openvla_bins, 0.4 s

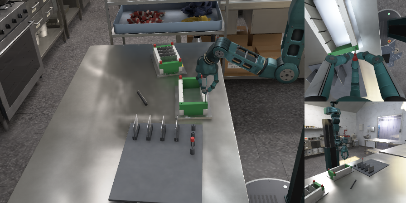R 240 -54 1516, 4 82 57, 63 42 -65, 9, tips 0 -13 152, 11 6 152, -11 6 152. Base. Camera 953, -6 -83 -55

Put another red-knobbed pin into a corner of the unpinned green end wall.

128 135 132 128 128 128 0 128 128 128 128 128 128 128 128 128 128 128 128
